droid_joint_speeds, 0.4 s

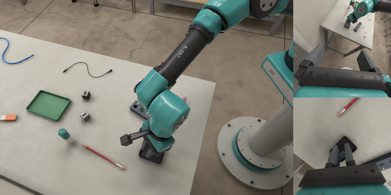R joints -16 63 61 154 -42 11, 785 79 900, 35 12 -93, 34 -94 0, 17. L joints 12 -10 128 58 23 94, 428 322 1135, 77 -37 -52, -36 -92 13, 94. Camera 808 281 1521, -8 -53 -84, -97 23 -5

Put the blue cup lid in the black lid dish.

[0.00, 0.02, 0.00, -0.01, 0.02, -0.01, 0.86, 0.00, 0.00, 0.00, 0.00, 0.00, 0.00, 0.00]
